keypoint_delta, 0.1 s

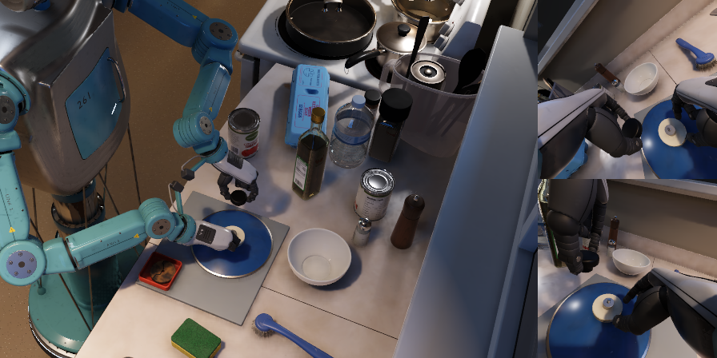R -18 1385 946, 22 88 42, 93 -6 -37, 15, tips 15 25 124, 15 68 125, 6 43 72. L 11 1311 1020, 0 100 0, -100 0 9, 20, tips 15 -22 124, 15 -71 126, 6 -45 63. Camera 1448, 5 77 63, 100 -6 0

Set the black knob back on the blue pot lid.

R486514477517479529515480525t500500500i500500500m500500502 L494503478515500496485500506t502484496i502516496m500500500
